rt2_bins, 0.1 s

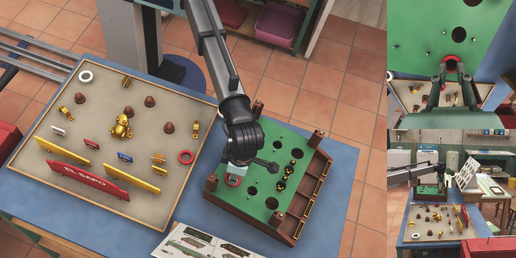R 541 -723 106, 0 0 -100, 11 -99 0, 23. Base. Camera 562 -1203 1147, -16 48 -86, 93 37 4

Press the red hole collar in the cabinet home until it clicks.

0 128 128 127 128 128 128 192 128 128 128
